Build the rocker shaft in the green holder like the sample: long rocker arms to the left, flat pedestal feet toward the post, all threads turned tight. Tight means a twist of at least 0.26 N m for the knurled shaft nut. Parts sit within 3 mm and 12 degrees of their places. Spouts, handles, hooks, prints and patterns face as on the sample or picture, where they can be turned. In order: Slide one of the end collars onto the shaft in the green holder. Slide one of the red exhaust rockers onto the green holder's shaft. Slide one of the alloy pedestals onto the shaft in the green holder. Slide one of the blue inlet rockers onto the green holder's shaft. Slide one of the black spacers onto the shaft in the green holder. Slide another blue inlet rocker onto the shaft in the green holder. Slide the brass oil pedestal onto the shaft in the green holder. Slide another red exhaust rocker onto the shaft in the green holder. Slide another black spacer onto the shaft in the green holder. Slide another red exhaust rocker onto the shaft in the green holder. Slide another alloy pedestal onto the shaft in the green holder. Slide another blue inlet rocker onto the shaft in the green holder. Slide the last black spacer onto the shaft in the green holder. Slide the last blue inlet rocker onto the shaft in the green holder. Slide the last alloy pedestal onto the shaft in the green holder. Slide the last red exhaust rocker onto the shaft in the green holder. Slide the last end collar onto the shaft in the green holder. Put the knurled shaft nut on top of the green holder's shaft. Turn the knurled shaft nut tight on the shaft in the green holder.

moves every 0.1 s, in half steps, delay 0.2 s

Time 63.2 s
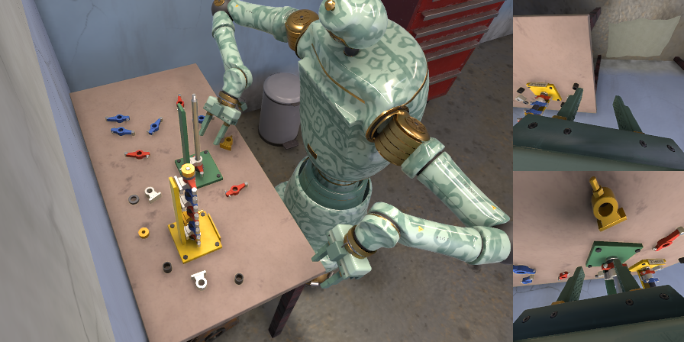C553 R476740463464574443584500446054e487678563 L552713338459591490524500403056e646674342

R492500545500460500500
R490500546500462500500
R490500546501462502500
R490500546501460502500
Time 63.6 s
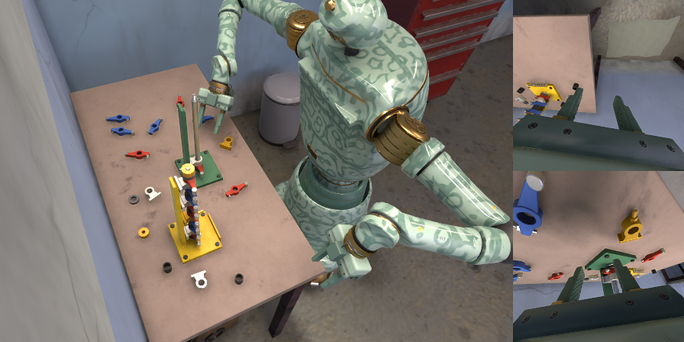C553 R475740473482575436596499472054e498672574 L552713338459591490524500403056e646674342

R491502544501460502500
R491502544500460500500
R492500545500460500500
R494500545500460500500
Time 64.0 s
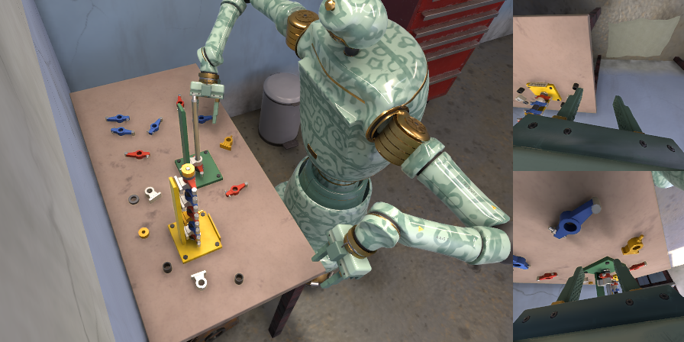C553 R472741484501575434600500501054e503670578 L552713338459591490524500403056e646674342

R496500544500460500500
R493500538498464501500
R494500531498472501500
R498500521500482500500
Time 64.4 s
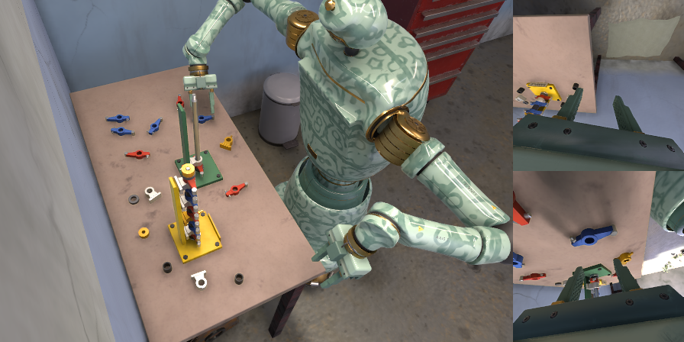C553 R470741494521574436595500531054e503670578 L552713338459591490524500403056e646674342

R500500509
hold
hold
hold
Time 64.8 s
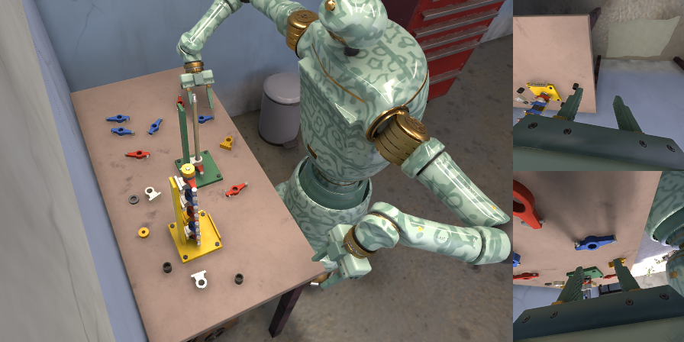C553 R470741496525574438593500536054e502670578 L552713338459591490524500403056e646674342

hold
R500498500500500500540
R500498500500498500540
R500500500500500500534
hold
R503500501500500500500
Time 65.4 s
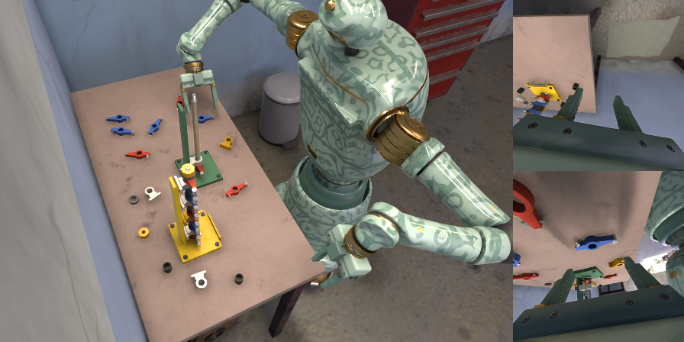C553 R470741496525574438593500537094e502670578 L552713338459591490524500403056e646674342

hold
R502512499
R504536498500504500500
R505552498
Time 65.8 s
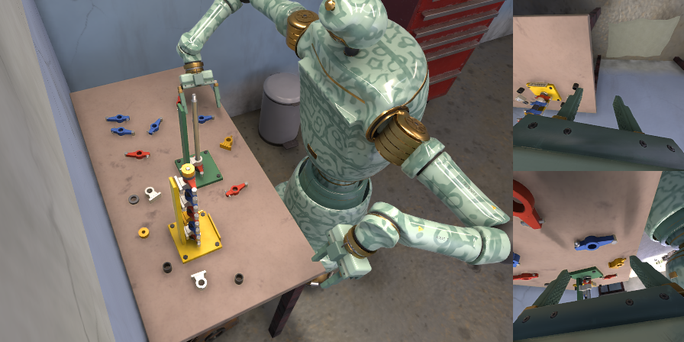C553 R470742496525574438593500537108e501670577 L552713338459591490524500403056e646674342

R504554500e483506488
R503540501e486504489
R500518500501502502500e493500494
hold
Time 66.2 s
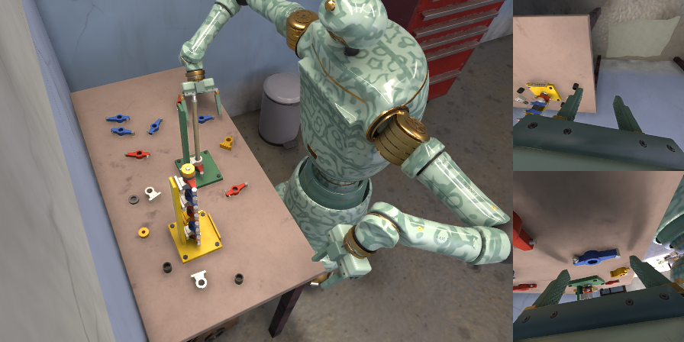C553 R471752495524574437594500535108e498672575 L552713338459591490524500403056e646674342

hold
hold
hold
R500498500500500500460
R500500500500500500460
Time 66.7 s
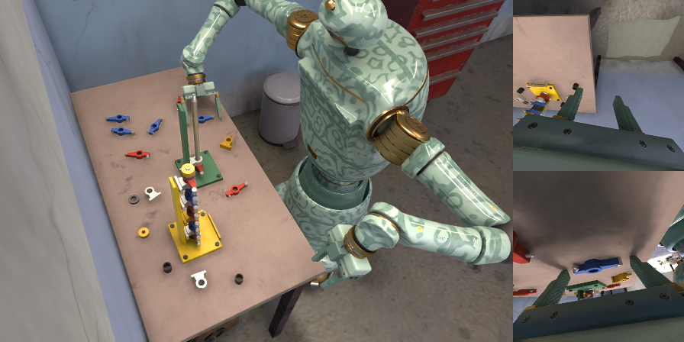C553 R471753495523574437594500535108e498672575 L552713338459591490524500403056e646674342

R500500500500500500460
R500500500500500500490
R501484502500500500490
R501458502500500500490
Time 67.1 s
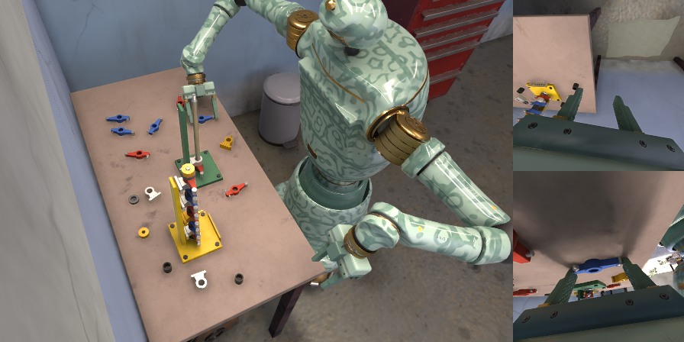C553 R471753495523574437594500535081e498672575 L552713338459591490524500403056e646673342

R501428493500504500500
R497406479500514500500
R493404466500524500500
R491412456500530500500
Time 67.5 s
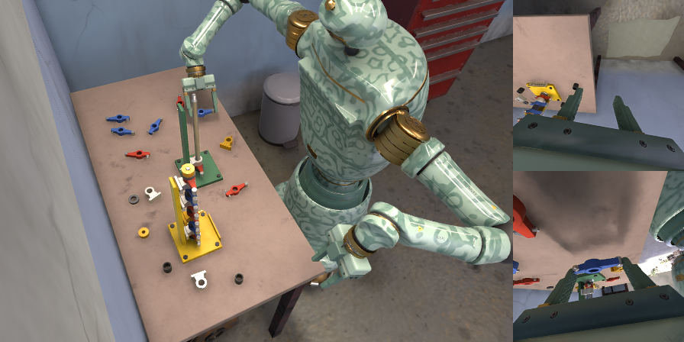C553 R470739493520575437596500530081e503669579 L552713338459591490524500403056e646674342

R488420450500536500500
R488424450501538497500
R490428454501538497500
R490430458500538500500
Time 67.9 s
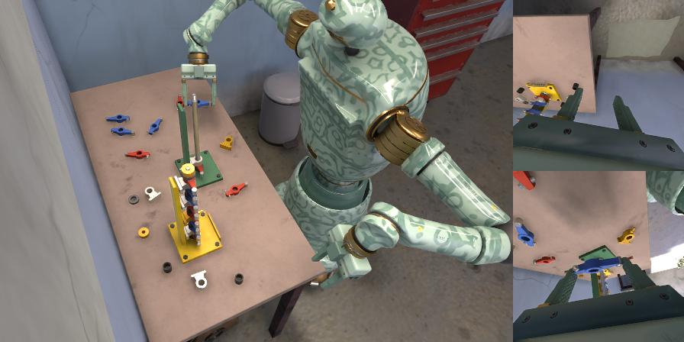C553 R467720482501576435600500501081e504667579 L552713338459591490524500403056e646674342

R491432462500538500500
R492434464501538497500
R491436462501538497500
R491436460502540499500e457468464
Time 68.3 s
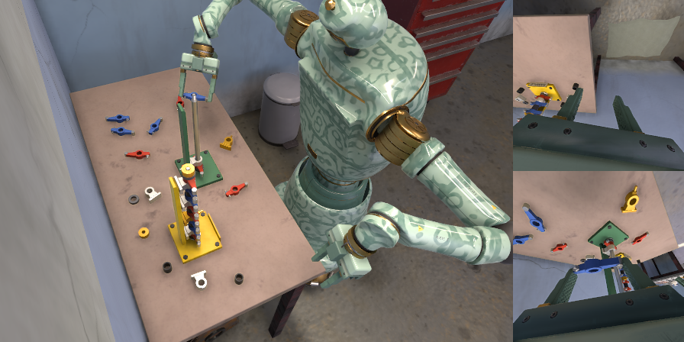C553 R465706474483577438596500473081e500665576 L552713338459591490524500403056e646673342

R494438459502540499500e455458459
R498438457499538498500e455452450
R501438458499538498500
R503436463499538498500
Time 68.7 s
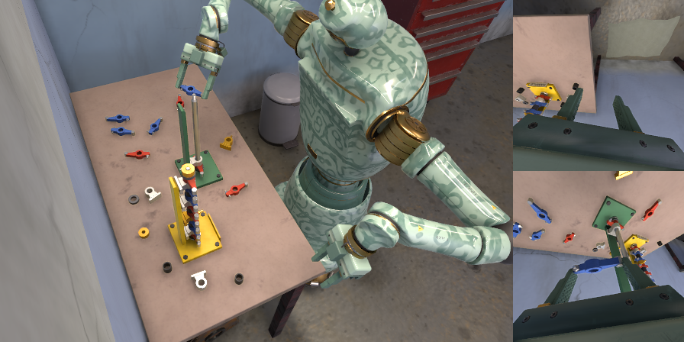C553 R464694466468577445586500450081e491656567 L552713338459591490524500403056e646673342

R507432468498538501500
R514428474498538501500
R518426472496538502500
R520426467497538503500
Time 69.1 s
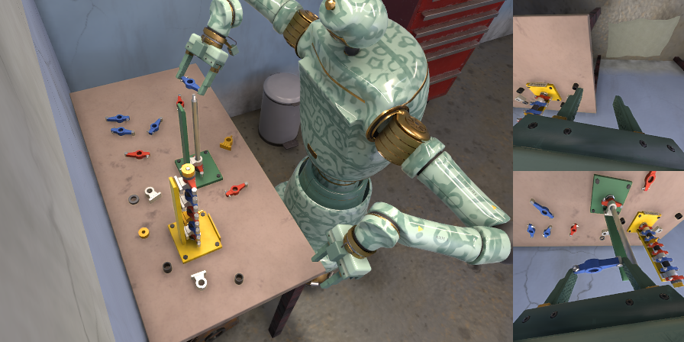C553 R465677458452577458566500425081e484643554 L552713338459591490524500403056e646673342

R516438449497534503500
R513458422496526502500
R507482413498516501500
R502498427498508501500
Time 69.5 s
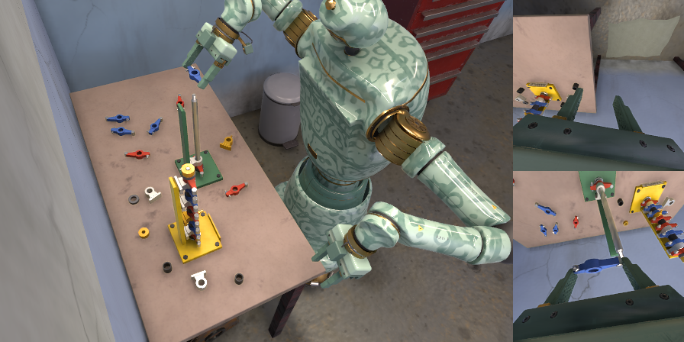C553 R468666447442575468549500413081e484625535 L552713338459591490524500403056e646673342

R501504453
R500504480
hold
hold
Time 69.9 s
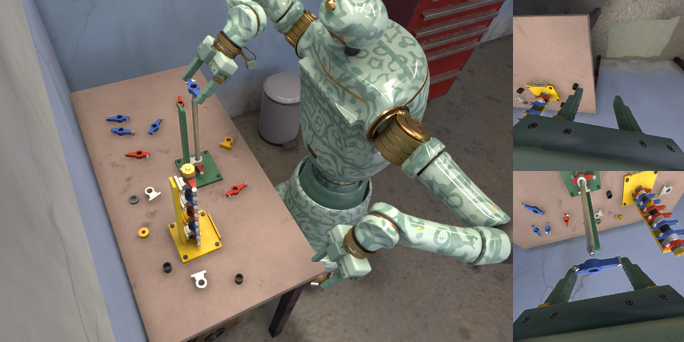C553 R468667436440574470545500411081e483621523 L552713338459591490524500403056e646673342

hold
hold
R501508502
R499516503500498500500
R499522503
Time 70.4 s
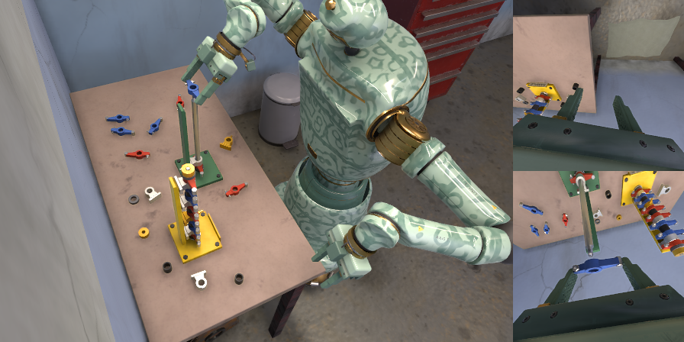C553 R468667436441574469546500411081e483622523 L552713338459591490524500403056e646673342

R499520503
R501512502
hold
hold
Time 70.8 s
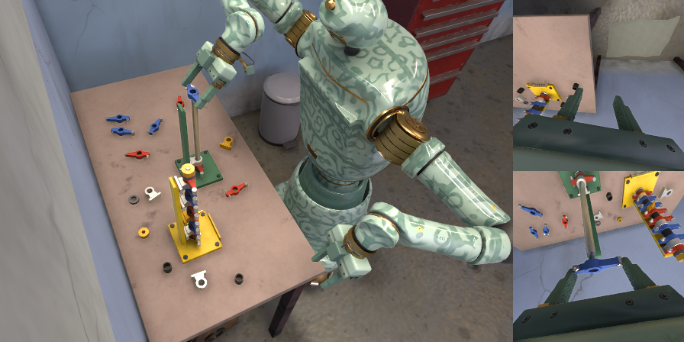C553 R467671436441575469546500411081e482624523 L552713338459591490524500403056e646673342

hold
R502516499
R502540499
R501564502
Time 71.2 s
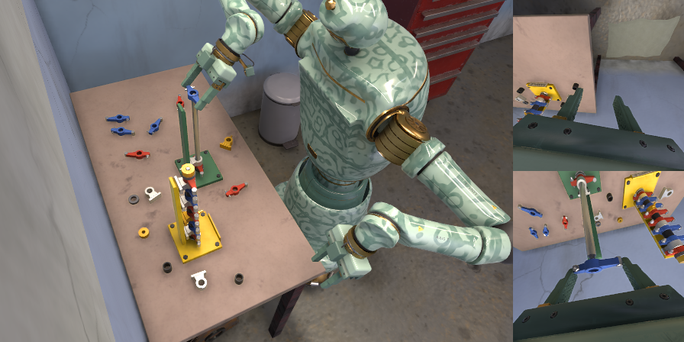C553 R468673436441575469546500411081e481624523 L552713338459591490524500403056e646673342

R498584501
R498596501
R498604501
R498608501
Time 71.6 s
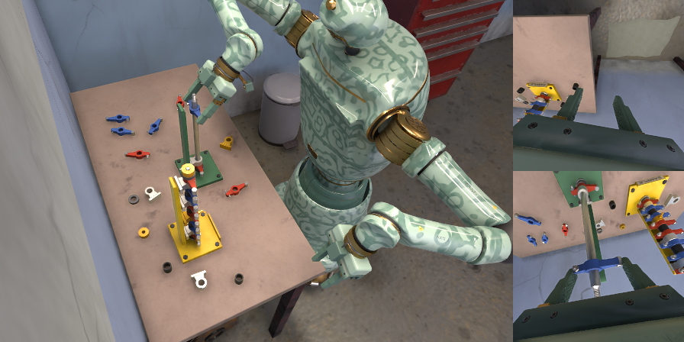C553 R468693436441574469546500411081e477632520 L552713338459591490524500403056e646673342

R498608501e480556470
R498608501e480560472
R498606501e481572473
R498604501
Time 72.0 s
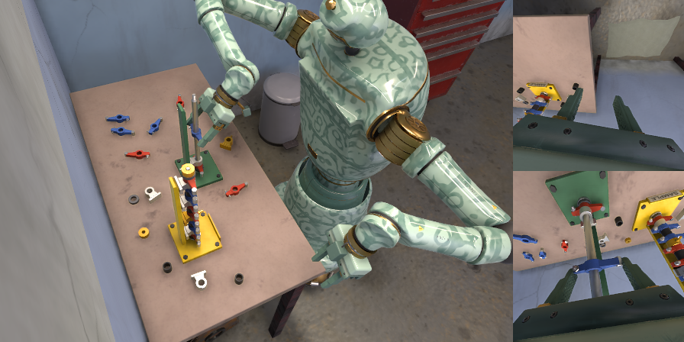C553 R468713436441574469546500411081e472644514 L552713338459591490524500403056e646673342

R498596501500500500500
R498572501
R498546501
R498522501
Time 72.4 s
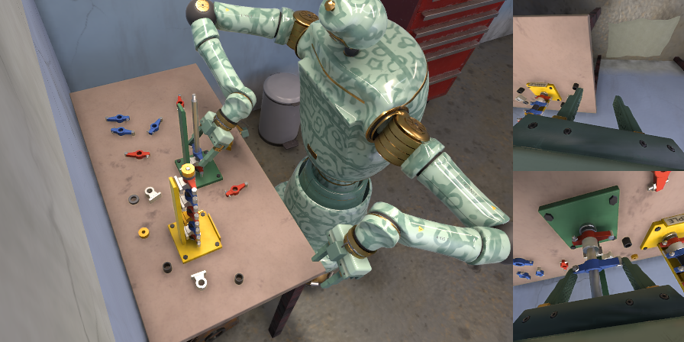C553 R468735437441575469547500411081e469660510 L552713338459591490524500403056e646674342

hold
hold
hold
R499504503501500497525
hold
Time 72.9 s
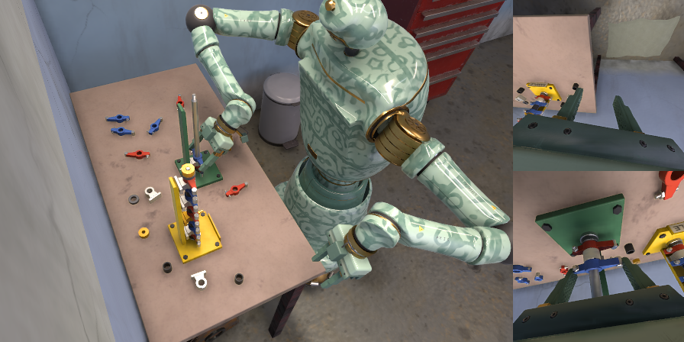C553 R468736436440574469547500412081e469662509 L552713338459591490524500403056e646674342

hold
hold
R516494506 L490504502499500503500
R537488518e502486495 L469516505498500505500
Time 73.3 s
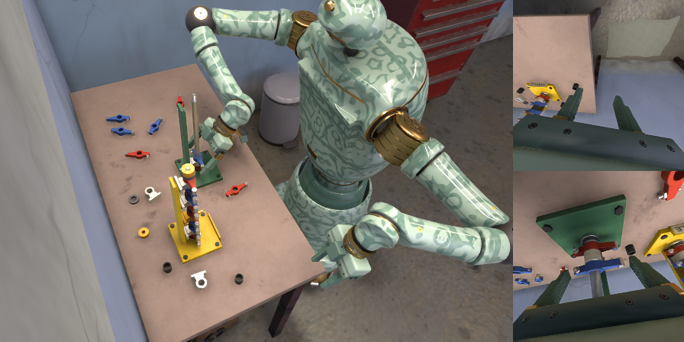C553 R468737437441575469547500412106e469662509 L552713338459591490524500403056e646674342

R536484541502500499500 L447530509498502510500
R514480564504498494500 L427540509497504512500
R482480581506494489500 L414546513496506515500
R451480586508492488500 L411546517497506517500
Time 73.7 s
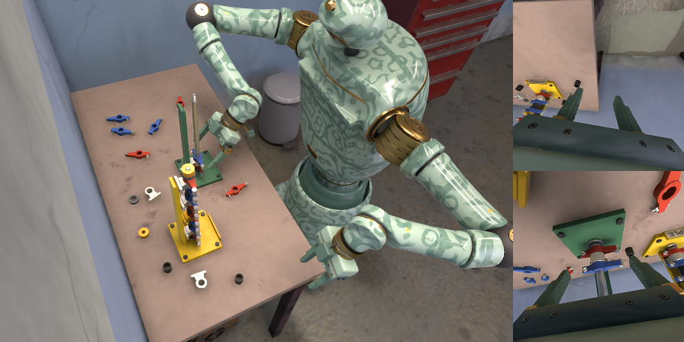C553 R474734445443576469547500412106e469659515 L542719339454588489523500403056e638671337

R441480586508492488500 L413546516497504517500
R443476587508494488500e547498637 L412548514497504517500
R454476596508494490500 L412548514497504517500
R465474602508494490500 L412546514497504517500e406494481
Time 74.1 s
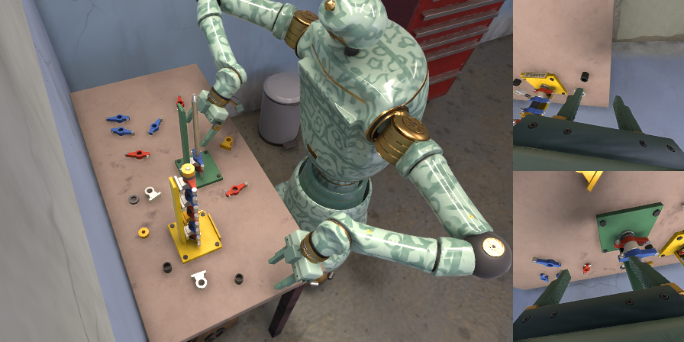C553 R462729466453584471552500415106e476656545 L520731342442581489519500402056e621667330

R477476605507492490500 L423540513498504514500
R487478607507492492500e589542604 L441530511497504512500
R497478609507494492500 L464518508
R508472609507494492500 L484508503500502504500
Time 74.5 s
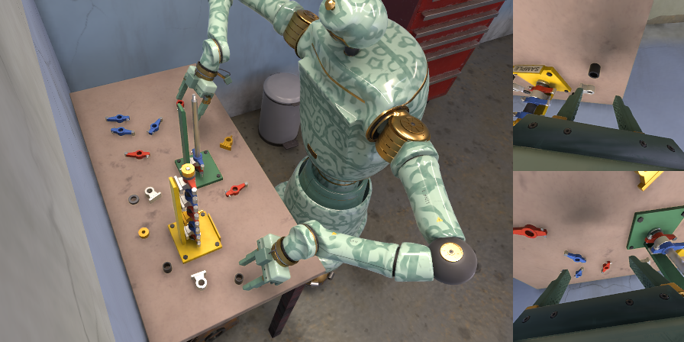C553 R457724489461588473557500418106e493661570 L505739345435575489516500401056e603667327

R519466604506494495500
R526462600505494498500e606554555
R527464589504496498500e591552535
R523470569504498498500e566538520
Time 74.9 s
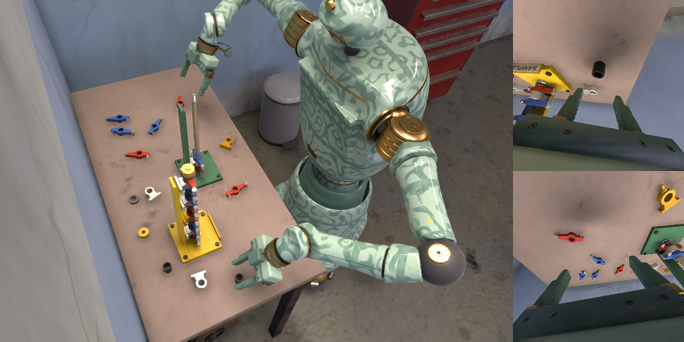C553 R462716510465590473561500421106e516671585 L504739345434575490515500401056e601668327

R515480544504498498500
R508490518
R502498505
hold
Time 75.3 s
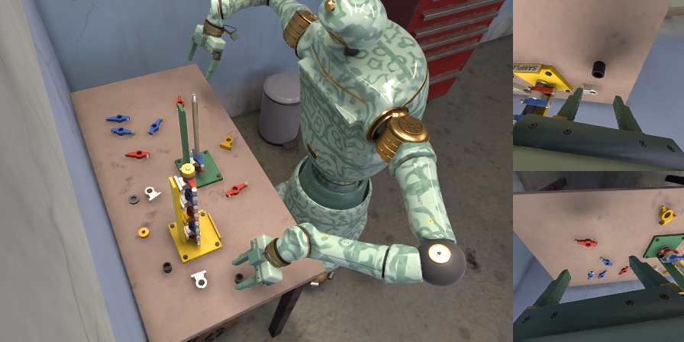C553 R464713518466590473562500421106e526677589 L504739345434574490515500401056e601668327

hold
L502524510500500500494
L503550516
L501558513
L501550506
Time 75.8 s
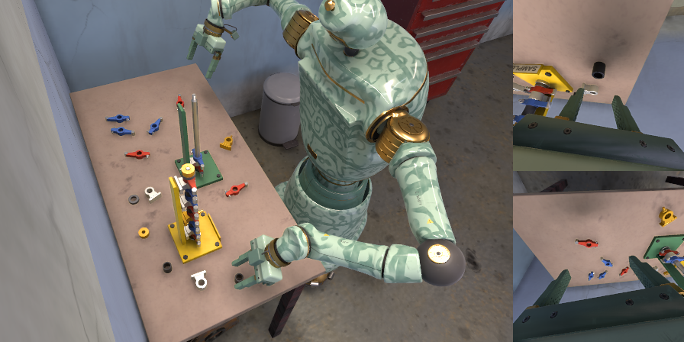C553 R464713518467591474562500421106e526677589 L504744347434575490515500401050e599671327

L503530503
L503510501e494500501
hold
hold
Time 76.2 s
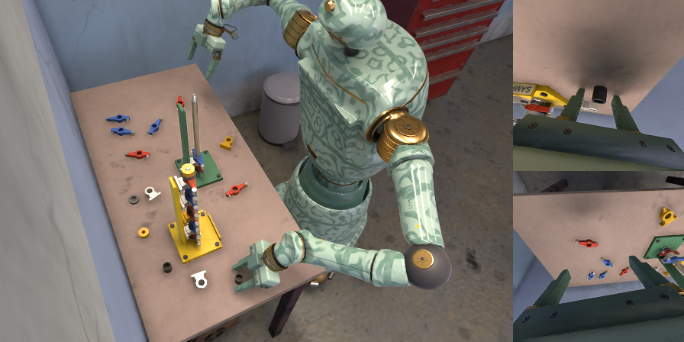C553 R464713518466591474562500421106e526677588 L505752347434575490515500401050e597674327

hold
L500498500500500500460
L500498500500500500460
L500498500500500500462
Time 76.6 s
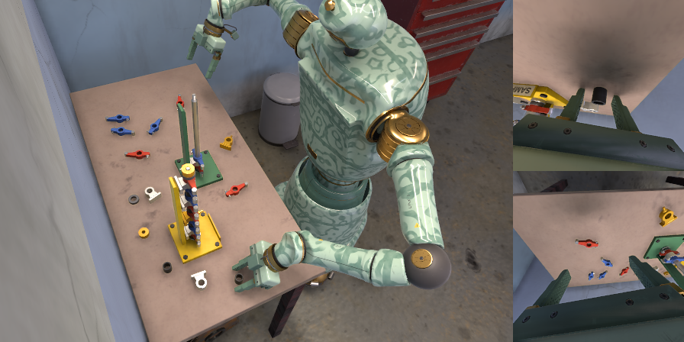C553 R464713518467591474562500421106e526677589 L504752347434575490515500401024e597673327

hold
L500494500
L500472500
L500446504
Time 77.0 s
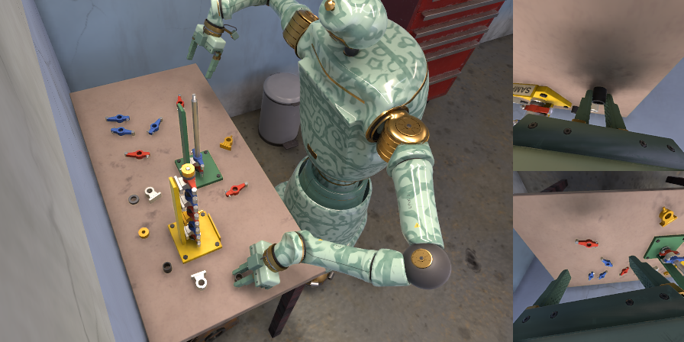C553 R464713518467591474562500421106e526677589 L504751347434575490515500401022e597673327

L497422517500498500500
L488410532500496500500
L481414550500494500500e472466502
L474422564500492500500e449466504
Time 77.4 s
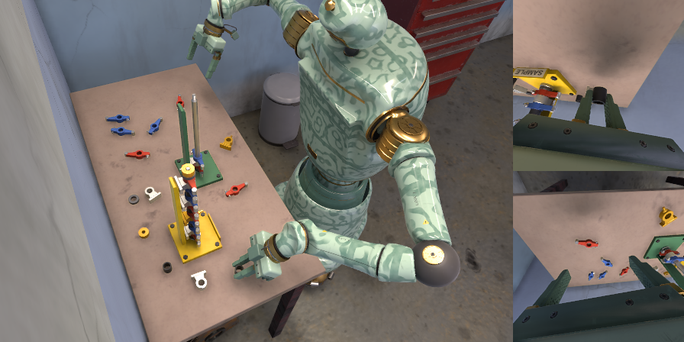C553 R464713518466591474562500421106e526677589 L503736351434574489517500401022e599668327

L471426571500492500500e435464508
L470428573500492500500e425460514
L470428573501492502500e423454520
L472428574501492502500
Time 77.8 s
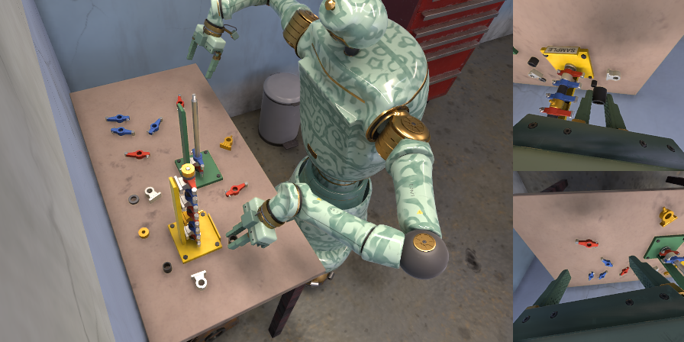C553 R464713518466591474562500421106e526676589 L496718367435574484523500403022e586659329

L472428574500492500500
L472426574500492500500
L472428574500492500500
L471428572500492500500
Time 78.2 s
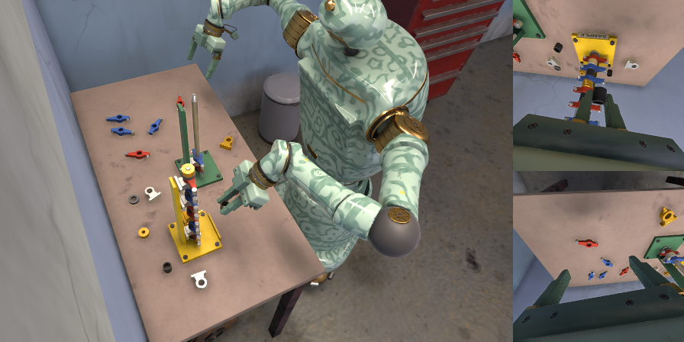C553 R464713518466591474562500421106e526677589 L490703382436574480530500404022e569648336

L471428572500492500500
L474426573501492502500
L474428573501492502500
L473428572502492499500
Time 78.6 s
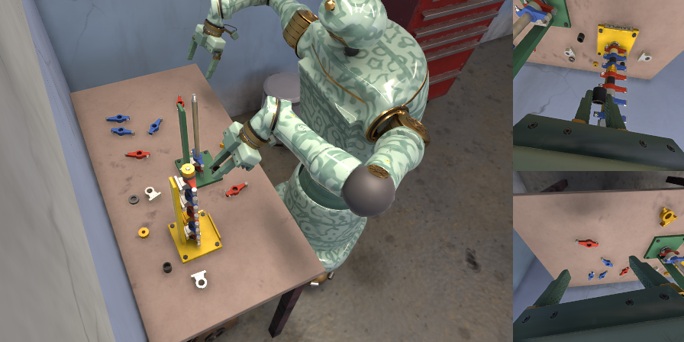C553 R464713518467591474562500421106e526677589 L485689396437574476535500406022e556633349

L471428572502492499500
L472430574500492500500
L473432576501494502500
L470440578501494502500
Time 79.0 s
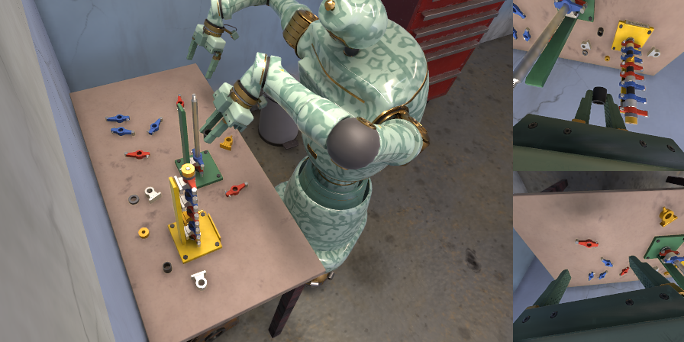C553 R464713518466591474562500421106e526677589 L478674411439575472541500409022e549621366

L468458585500494500500
L466476588
L470492575501498502500
L480504553
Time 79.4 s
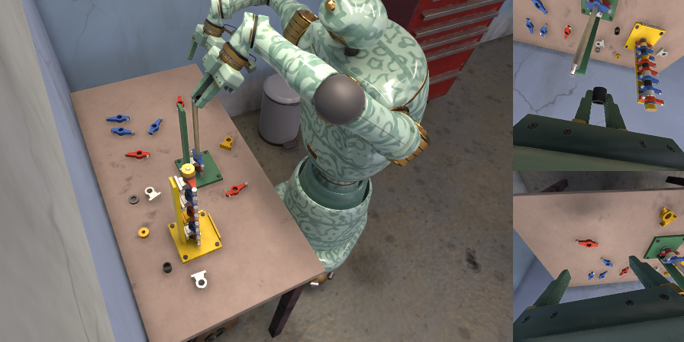C553 R464713518467591474562500421106e526677588 L470664432441575470545500411022e543616386

L490506526
L497502508
hold
hold
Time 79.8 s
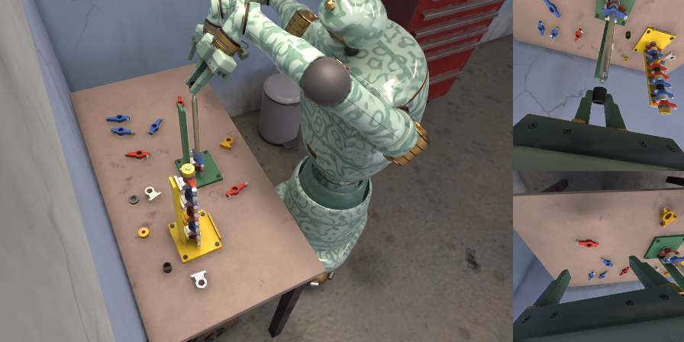C553 R464713518467591474562500421106e526677589 L468665437440574470546501411022e540617394

hold
L502510499
L501520497497500499500
L501532497
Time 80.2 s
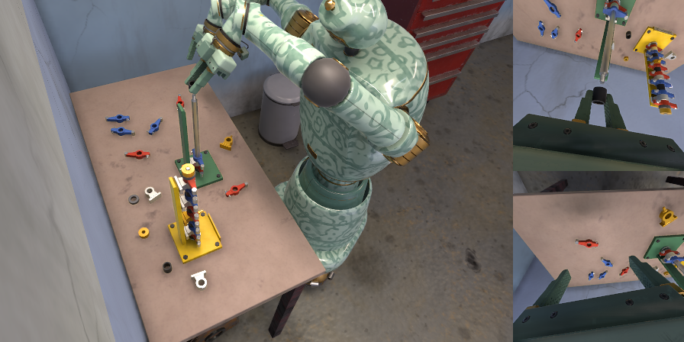C553 R464713518467591474562500421106e526677589 L468667437440574470546500411022e540617394

L502542499
L502554499
L502564499
L502584499
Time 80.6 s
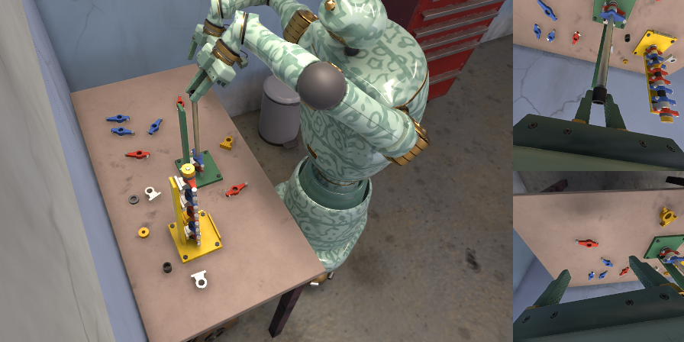C553 R464713518466591474562500421106e526677589 L468677436441574469545500411022e538620393

L501600497
L501608497
L501610497
L501610497
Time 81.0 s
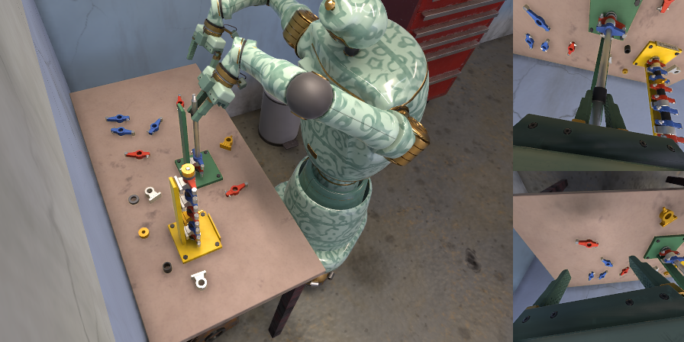C553 R464713518466591474562500421106e526677589 L468696436441574469545499411022e532629394

L503610497
L502606495e472572506
L502600495e473588495
L502576495e481584487
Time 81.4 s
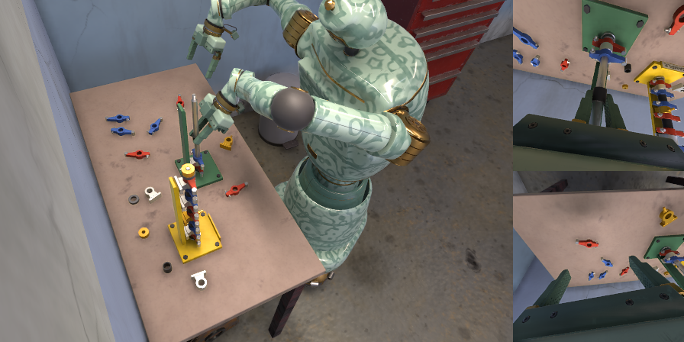C553 R464713518467591474562500421106e526677589 L468722436441574470545499411022e526642396

L502550495e489566485
L502524495e496536491
Le498514496
hold
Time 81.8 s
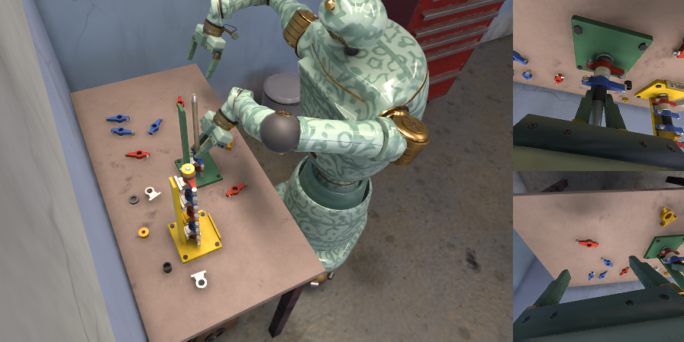C553 R464713518466591474562500421106e526677589 L468731437440574470545500411022e523656394

hold
L502502495500498500526
hold
hold
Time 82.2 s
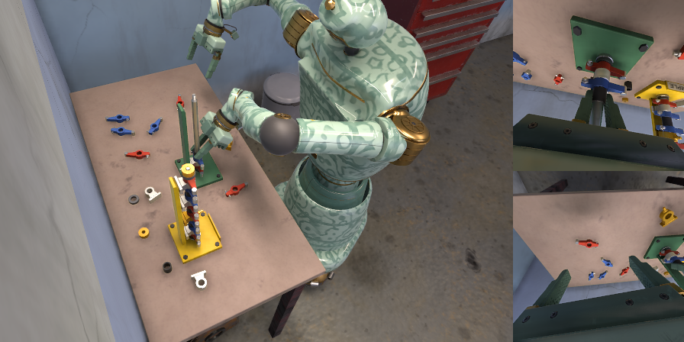C553 R464713518467591474562500421106e526677589 L469732436440574469546500411048e523656394

hold
R500500500500498500500 L505496502
R496502495502490499500 L526492513
R489506490502482499500 L549486520501502497500
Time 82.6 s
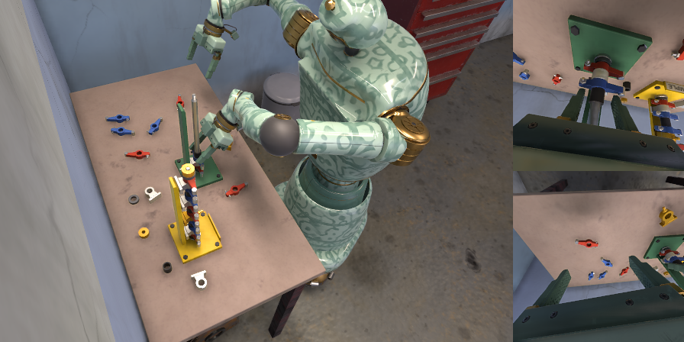C553 R464713518467591474562500422106e526677588 L469732436440574469546500411048e523656394

R484512485501472497500 L556484503502506495500
R482516480501464497500 L554484473504510489500
R479516479504462498500 L548486436506510489500
R479516479504464498500 L543486410504508489500
